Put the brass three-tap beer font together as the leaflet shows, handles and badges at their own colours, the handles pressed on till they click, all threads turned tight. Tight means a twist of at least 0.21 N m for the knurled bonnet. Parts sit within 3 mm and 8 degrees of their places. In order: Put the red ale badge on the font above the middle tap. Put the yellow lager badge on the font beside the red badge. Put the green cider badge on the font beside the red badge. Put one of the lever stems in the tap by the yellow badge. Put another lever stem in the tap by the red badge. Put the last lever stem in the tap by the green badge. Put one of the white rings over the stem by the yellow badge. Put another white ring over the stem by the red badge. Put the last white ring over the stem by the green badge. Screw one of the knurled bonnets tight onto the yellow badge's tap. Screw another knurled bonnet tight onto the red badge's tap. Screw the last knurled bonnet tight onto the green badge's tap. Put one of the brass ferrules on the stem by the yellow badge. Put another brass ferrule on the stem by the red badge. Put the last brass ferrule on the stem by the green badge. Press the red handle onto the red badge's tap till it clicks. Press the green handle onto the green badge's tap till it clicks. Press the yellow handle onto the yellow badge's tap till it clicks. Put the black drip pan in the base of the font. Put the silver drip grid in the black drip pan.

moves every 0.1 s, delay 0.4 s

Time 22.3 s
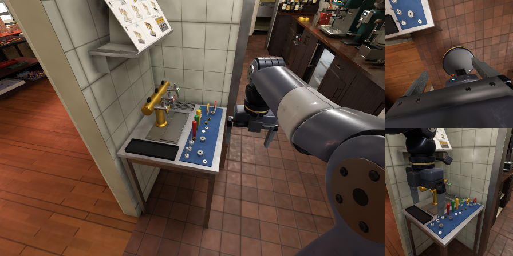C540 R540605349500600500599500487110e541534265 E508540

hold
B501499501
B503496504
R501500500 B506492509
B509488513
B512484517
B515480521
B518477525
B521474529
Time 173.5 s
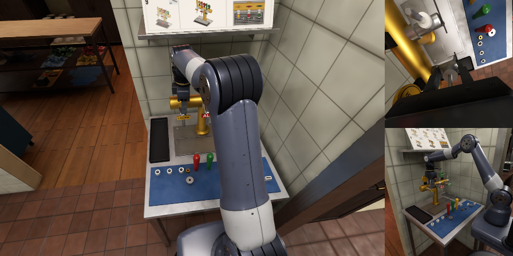C548 R489631393500600500505500400043e515549317 E492547

R502497471500483500500
R501511469500482500500
R501518468500482500500
R502521467500482500500
R502520467500481500500
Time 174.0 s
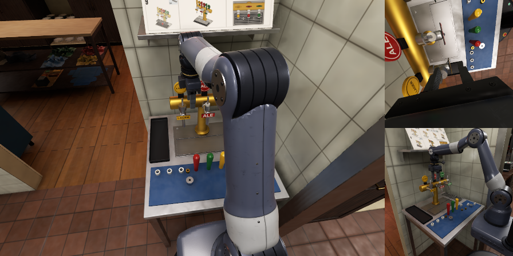C548 R496619386500600500526500404043e520542307 E492547

R502520467500481500500
R501521468500481500500
R502520468500481500500
R502521467499480500500
R502520467499481500500
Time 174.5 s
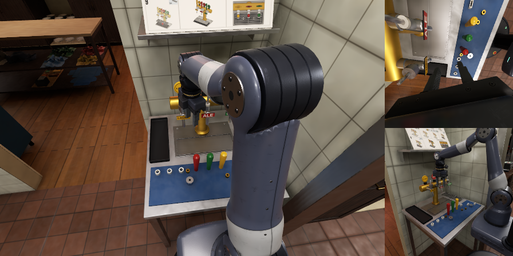C548 R496628369500600500557500418043e522536295 E492547

R501521467500480500500
R501520468500481500500
R502520468500481500500
R502521467500481500500
R502521467500481500500
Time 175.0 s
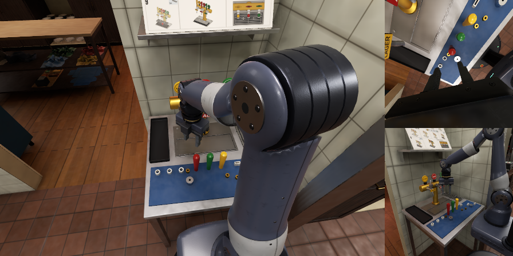C548 R497639351500600500583500444043e524534287 E492547

R502521467500481500500
R501520470499482500500
R500523477499482500500
R499527488500482500500
R496531507500482500500
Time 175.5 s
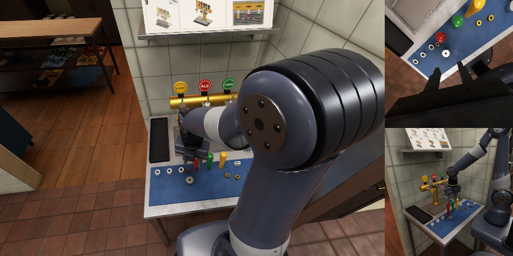C548 R498651334500600500597500477043e525532281 E492547

R494535524500483500500
R494536530500485501500
R495533526500487501500
R497524516500492500500
R499515507
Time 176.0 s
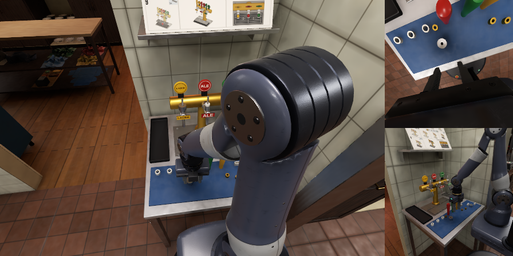C548 R498665326500600500599500512043e519534288 E492547

R500506501501499500500
R501502500
R501500500
hold
hold
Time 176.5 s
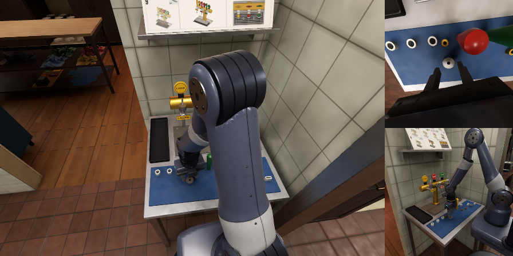C548 R495680336500600499595500530043e511544307 E492547

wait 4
R501500500
hold
hold
hold
R500504500
R501511500
R501518500
R501521499
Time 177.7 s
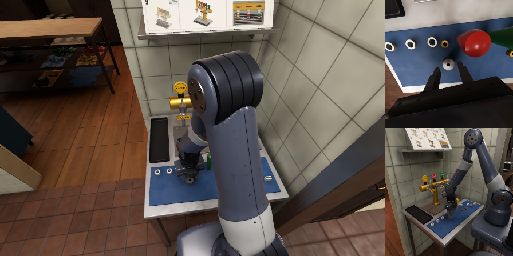C548 R495681337500600500595500531043e511544307 E492547

R500517500
R500511500
hold
R501501499
R501500499500500500481
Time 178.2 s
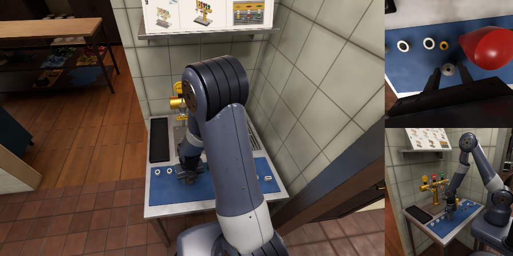C548 R495689337500600500595500531043e508549313 E492547

hold
hold
hold
hold
hold
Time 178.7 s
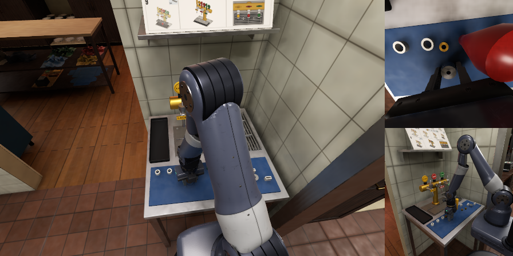C548 R495691337500600500595500531033e506551315 E492547

R501493499
R502485498500500500490
R506473494500501501500
R509462490
R511454490501502500500
R512454495
R512456509500502500500
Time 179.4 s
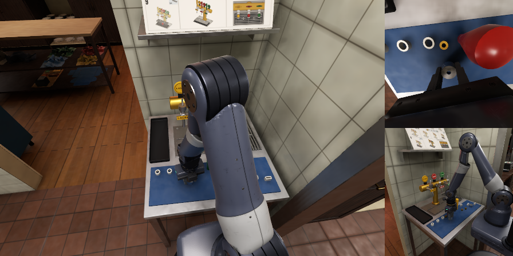C548 R496686336500600500595500531032e508549313 E492547

R511460523500503500500
R510462533500503500500
R510462537501502500500
R509463537501502500500
R509463537501503500500
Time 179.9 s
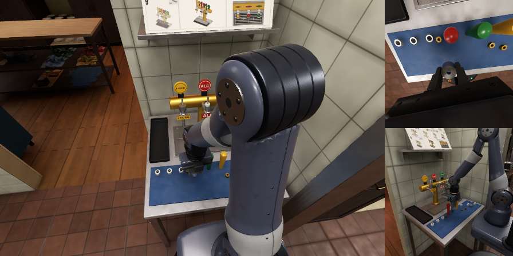C548 R501663336499600501596500527032e520536293 E492547

R509463537501503500500
R509464536501502500500
R509464537501502500500
R509464537501503500500
R510462538501503500500
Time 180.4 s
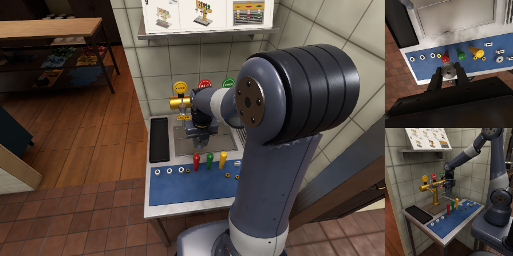C548 R506643356499600502597500522032e525534289 E492547

R510462537501502500500
R509463536501502500500
R509464536501503500500
R507469535
R505475531501501500500
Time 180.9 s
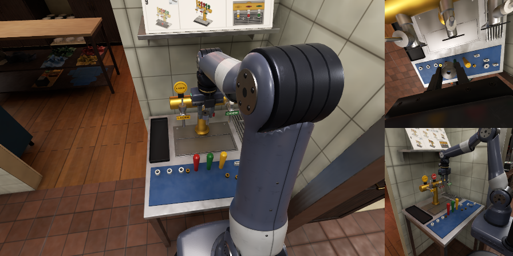C548 R510623376499600503598500518032e526536295 E492547

R503484523501501500500
R501493513
R500498506
R501499502
hold
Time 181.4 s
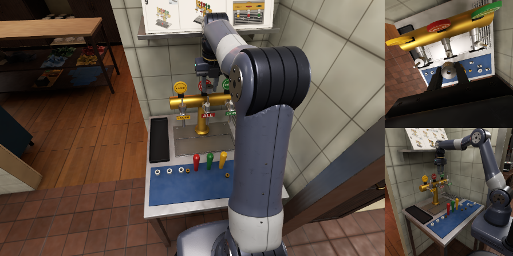C548 R513607395499600504599500515032e526542308 E492547

hold
R500499499
hold
hold
hold
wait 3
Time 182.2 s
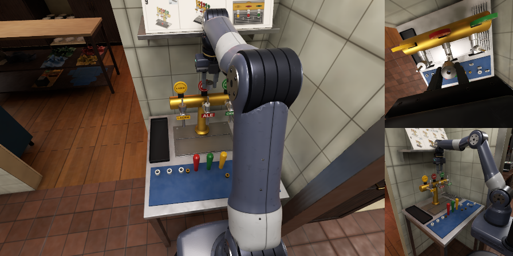C548 R513606398499600505599500514032e526544311 E492547

R501504499
R501509499
R500517499
R500521500
R500523499
R501521499
R501518499
R501514499
R500513499499500500500
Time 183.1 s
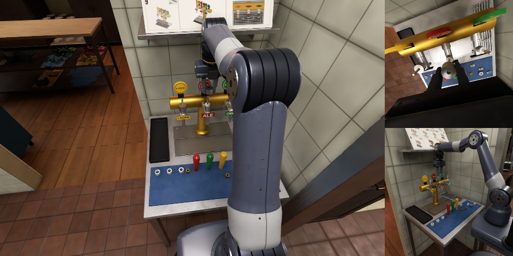C548 R513613398499600505599500514032e526544312 E492547

R500513499
R500513499498500500500
R501513498497500499500
R501511499497500499500
R501508499
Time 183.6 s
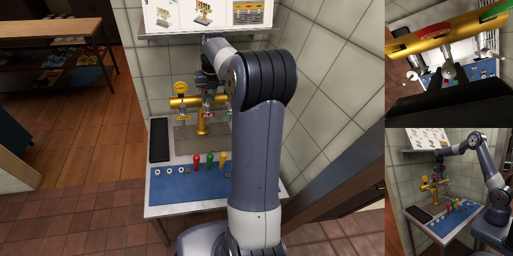C548 R513623398499600504599500514032e526545314 E492547

R501505499
R501505499
hold
hold
R501503498
